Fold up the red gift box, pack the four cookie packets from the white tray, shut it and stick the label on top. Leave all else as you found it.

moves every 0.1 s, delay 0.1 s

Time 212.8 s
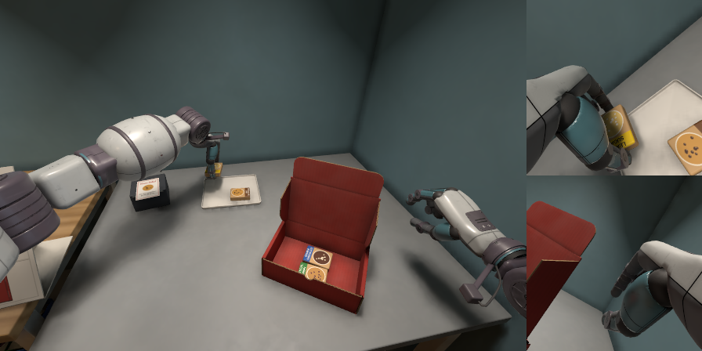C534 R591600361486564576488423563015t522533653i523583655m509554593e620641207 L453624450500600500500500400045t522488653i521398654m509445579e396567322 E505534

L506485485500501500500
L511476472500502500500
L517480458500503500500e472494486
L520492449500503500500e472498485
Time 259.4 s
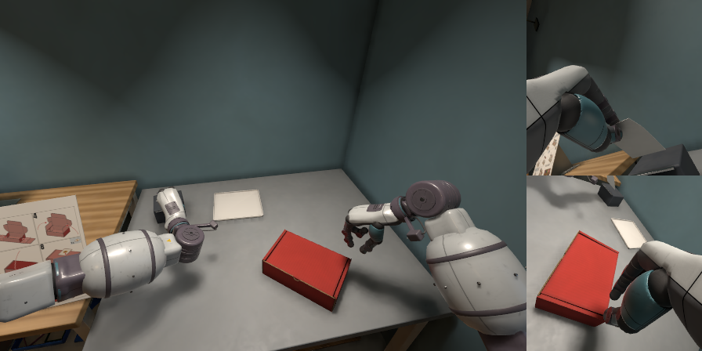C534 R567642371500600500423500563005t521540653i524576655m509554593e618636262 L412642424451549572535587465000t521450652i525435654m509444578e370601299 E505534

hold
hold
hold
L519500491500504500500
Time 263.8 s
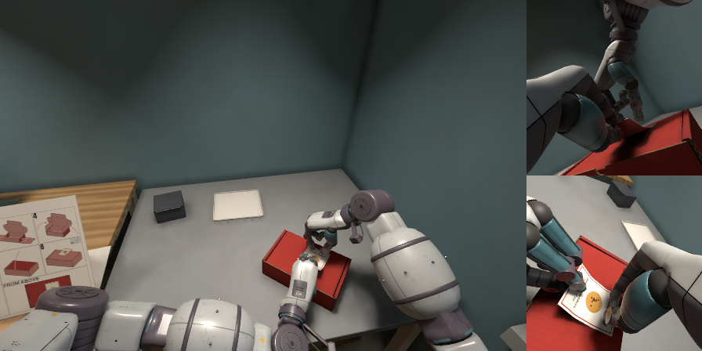C534 R542661383500600500419500558005t521540653i524576655m509554593e602641272 L536659367525555580490584446000t521450652i525436654m509444578e407623308 E505534

R500511499
R500508499
Lt504488497i502512496
hold
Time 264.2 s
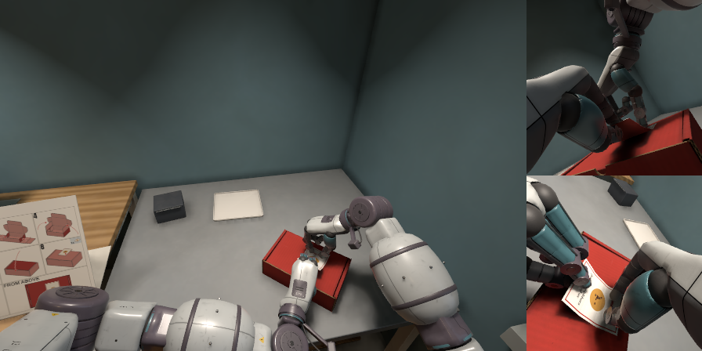C534 R542664383500600501419500558005t521540653i524576654m509554593e601642270 L536659367525555580490584446000t522451652i525436654m509444578e407623308 E505534

hold
R500503500
Ri500501501
hold
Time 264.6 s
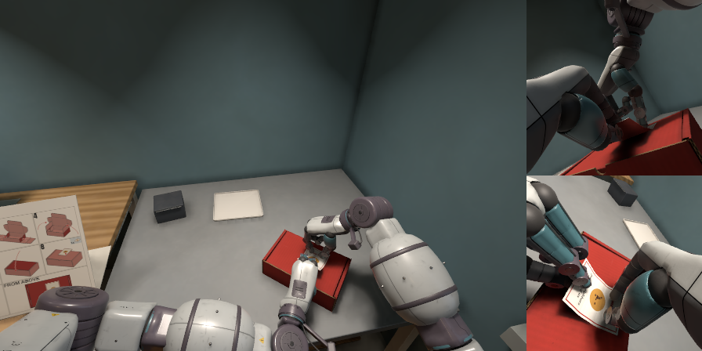C534 R542664383500600501419499558005t521540653i524576654m509554593e601642270 L535659367525555580490584446000t522450653i525435655m509444578e407623308 E505534

L501500501
hold
Ri499502500
Ri499503500
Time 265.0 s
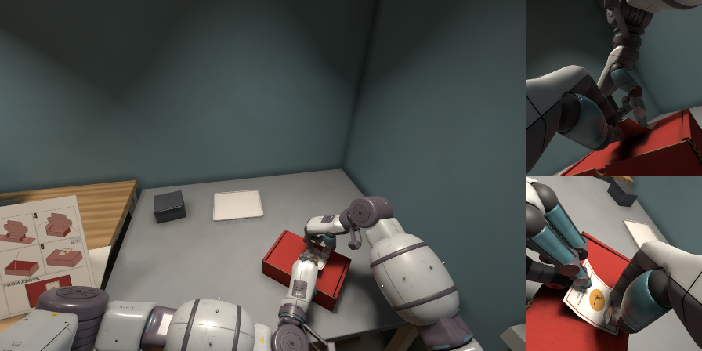C534 R542664384500600501419499558005t521540653i524575655m509554593e601642270 L536659367525555580490584446000t522450653i525435655m509444578e407623308 E505534

hold
hold
Lt502494498i501506498
Ri499503501 L500500501t501500500i500501500
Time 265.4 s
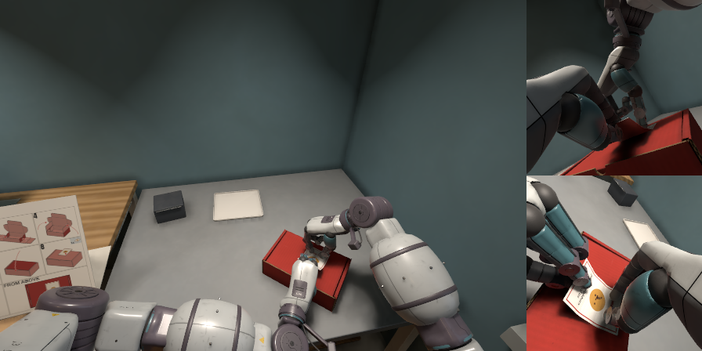C534 R542664383500600501419499558005t521540653i524576654m509554593e601642270 L536659367525555580490584446000t522450653i525435655m509444578e407623308 E505534

R500503499499500500500 Lt500501500i500499500
Lt500501500
R500503500 Lt500501500i500499500
Li499495500
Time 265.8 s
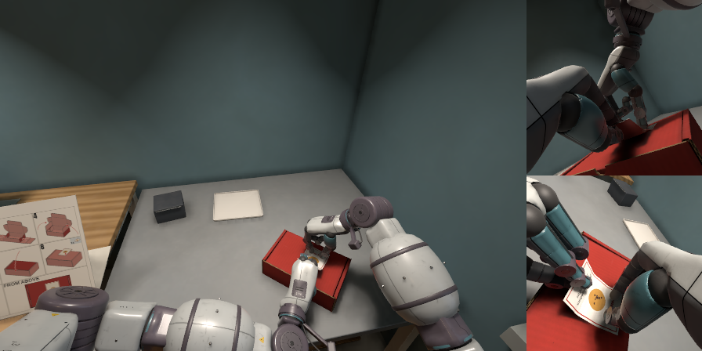C534 R542664383500600500419499559005t521540653i524576655m509554593e601642270 L535659367525555580490584446000t521453653i525436655m509444578e407623308 E505534

Lt501503500i499492500m500500501
Ri499503501 Lt501509499i498484499m500501506
Lt501511499i498483500m500502509
Ri499504501 Lt501510500i499493500m500500506
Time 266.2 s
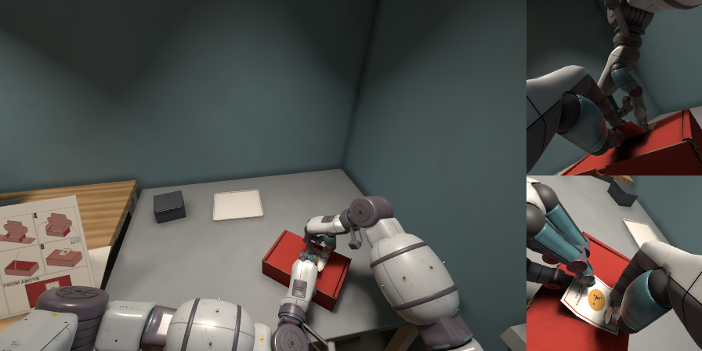C534 R542664383500600500419499559005t521540653i524576655m509554593e601642270 L535659367525555580490584446003t521458653i524426654m509445582e407623308 E505534

Lm500500503
Lm500500503
Lt502501500i500502500m500500503
Ri499505501 Lt502500500m500500503
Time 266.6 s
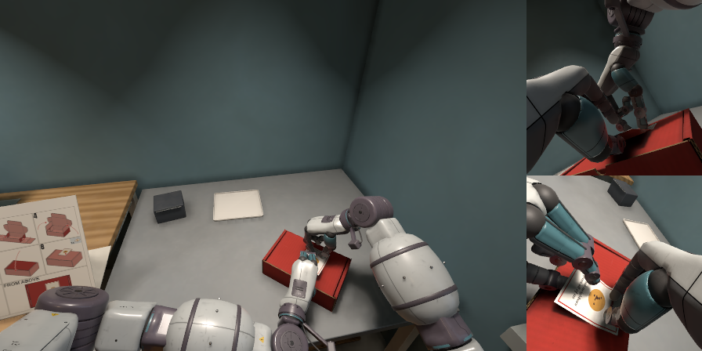C534 R542664383500600500419499558005t521540653i524576655m509554593e601642270 L535659367525555580490584446012t520466653i523422655m509445588e407623308 E505534

Lt502499500m500500503
Lt503498500
Lt503497500m500500502
Lm500500502
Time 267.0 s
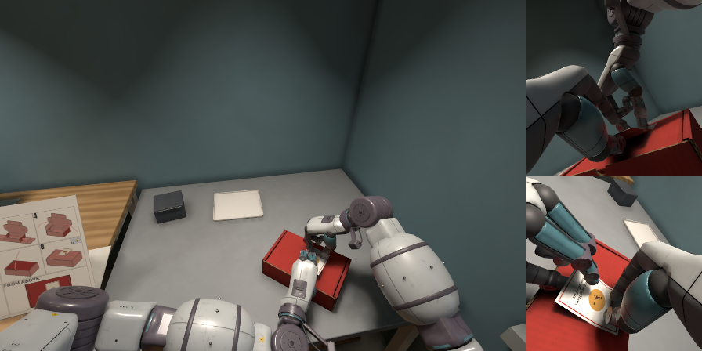C534 R542664383500600500419499558005t521540653i524576655m509554593e601642270 L535659367525555580490584446010t521465653i523423655m509445591e407623308 E505534

Ri499505501 Lt503498501
Lt502498501
hold
Ri499506501
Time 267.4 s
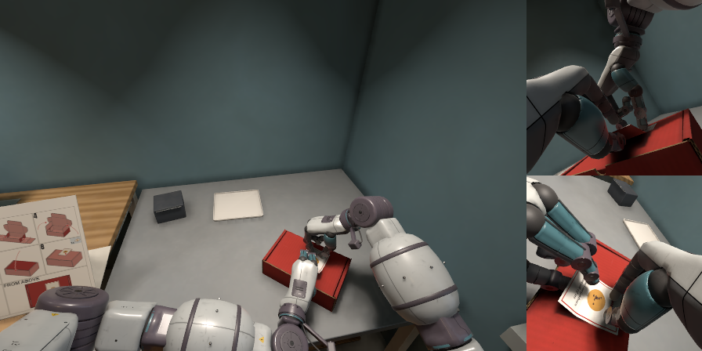C534 R542664383500600500419499558005t521540653i524576655m509554593e601642270 L535659367525555580490584446007t522462653i523423655m509445593e407623308 E505534

hold
hold
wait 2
Lt501501500
L500501500
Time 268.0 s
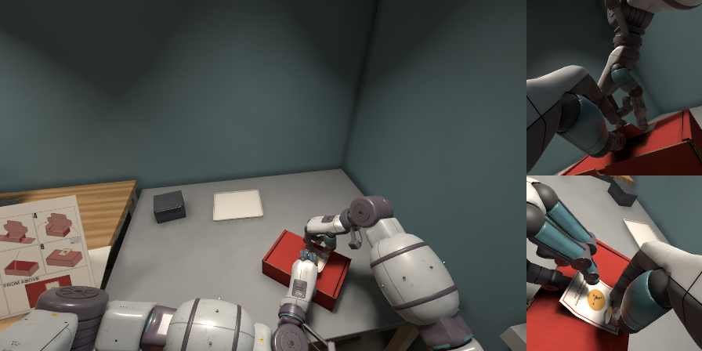C534 R542664383500600500419499558005t521540653i524576655m509554593e601642270 L535659367525555580490584446006t522461654i523423655m509445593e407623308 E505534

hold
hold
hold
L500499499t500500499
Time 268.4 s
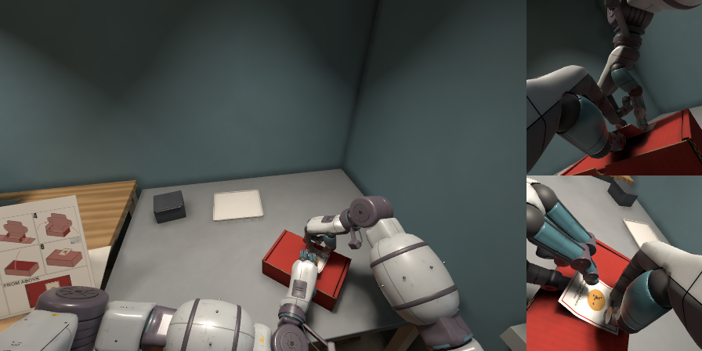C534 R542664383500600500419500558005t521540653i524576655m509554593e601642270 L535659367525555580490584446007t522462653i523423655m509445593e407623308 E505534

L499498498
L498498496
Ri500504500 L497499494
Ri500503500 L496499491
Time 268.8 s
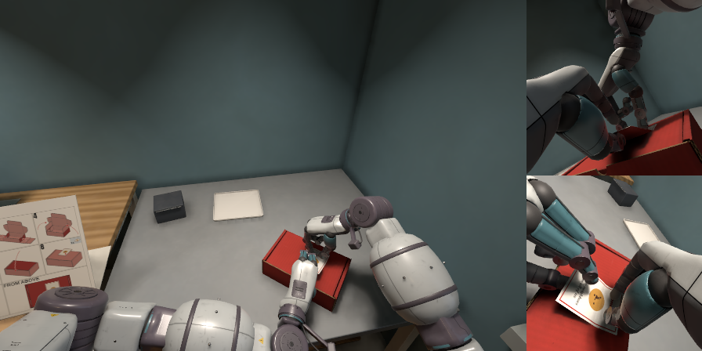C534 R542664383499600500419499558006t521540653i523578655m509554593e601642270 L535659366525555580490584446008t522462653i523423655m509445593e406623307 E505534

L495499489
Rt500501500i499502500 L494499488t500499501
Rt500505499i500496499m500500498 L494500487e495500497
Rt501509498i501492498m500499496 L494501485e494500496
